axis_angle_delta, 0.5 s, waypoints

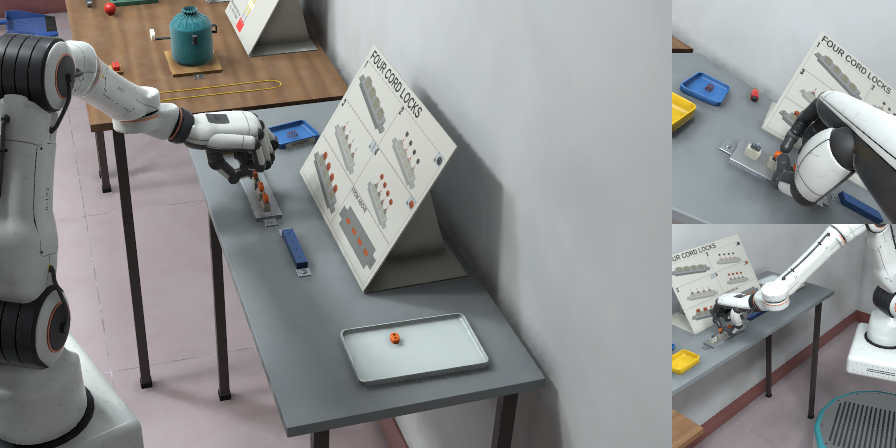R 638 296 40, 38 -7 -92, 87 -32 38, 0, tips 24 54 154, 26 78 156, 9 63 94, -14 60 84, -31 58 76. Base. Camera -268 -1226 1077, 49 68 -55, 82 -58 1

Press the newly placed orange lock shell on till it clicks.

position: 0.1 -0.2 -0.2; rotation: 0.08 0.99 -0.08 6.8; thumb: 0.0 0.2 -0.1; index: 0.0 -0.2 -0.1; middle: 0.0 0.0 0.0; ring: 0.0 -0.1 0.0; little: 0.0 -0.1 0.1
base: 0.0 0.0 0.0
